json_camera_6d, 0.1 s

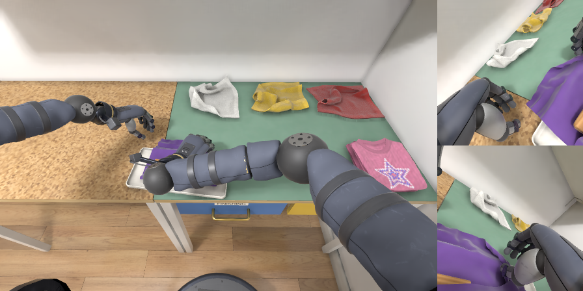R -66 20 687, 22 23 95, 38 -92 13, 16, tips 15 31 124, 21 62 125, 4 62 125, -13 63 121, -27 65 109. L -249 -46 729, 18 59 78, -56 72 -41, 20, tips 15 -29 124, 21 -64 125, 4 -64 125, -13 -64 122, -27 -67 109. Base. Head 5 52. Camera 1400, 0 -62 -79
{"right": {"position": [-0.066, 0.020, 0.687], "rotation": [-0.897, -0.332, 0.292, 0.381, -0.915, 0.131], "gripper": 0.016, "thumb": [0.015, 0.031, 0.124], "index": [0.021, 0.062, 0.125], "middle": [0.004, 0.062, 0.125], "ring": [-0.013, 0.063, 0.121], "little": [-0.027, 0.065, 0.109]}, "left": {"position": [-0.249, -0.046, 0.729], "rotation": [0.806, 0.368, -0.463, -0.564, 0.715, -0.413], "gripper": 0.020, "thumb": [0.015, -0.029, 0.124], "index": [0.021, -0.064, 0.125], "middle": [0.004, -0.064, 0.125], "ring": [-0.013, -0.064, 0.122], "little": [-0.027, -0.067, 0.109]}, "base": [0.000, 0.000, 0.000], "head": [0.086, 0.906]}

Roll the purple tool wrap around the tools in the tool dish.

{"right": {"position": [-0.069, 0.024, 0.696], "rotation": [-0.868, -0.366, 0.336, 0.409, -0.910, 0.064], "gripper": 0.016, "thumb": [0.014, 0.031, 0.124], "index": [0.021, 0.063, 0.126], "middle": [0.004, 0.063, 0.125], "ring": [-0.013, 0.063, 0.122], "little": [-0.027, 0.065, 0.109]}, "left": {"position": [-0.250, -0.046, 0.729], "rotation": [0.806, 0.368, -0.463, -0.564, 0.715, -0.413], "gripper": 0.020, "thumb": [0.015, -0.029, 0.124], "index": [0.021, -0.064, 0.125], "middle": [0.003, -0.063, 0.125], "ring": [-0.013, -0.064, 0.122], "little": [-0.027, -0.066, 0.109]}, "base": [0.000, 0.000, 0.000], "head": [0.085, 0.906]}
